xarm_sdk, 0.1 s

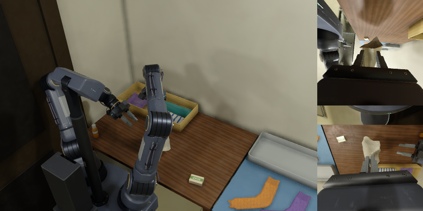R 363 -70 359, 0 0 -100, -8 100 0, 4. L 383 104 191, 0 -86 -51, 100 0 0, 35. Base. Camera -607 -828 1376, 62 47 -63, 57 -82 -5
right.set_servo_cartesian([362.6, -70.4, 358.8, -179.8, -0.1, -175.2])
right.set_gripper_position(33)
left.set_servo_cartesian([382.7, 104.3, 190.6, -179.6, 59.6, 90.3])
left.set_gripper_position(273)
base.move(0.0, 0.0, 0.0)

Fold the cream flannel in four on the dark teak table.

right.set_servo_cartesian([362.7, -70.2, 358.8, -179.8, -0.2, -175.3])
right.set_gripper_position(31)
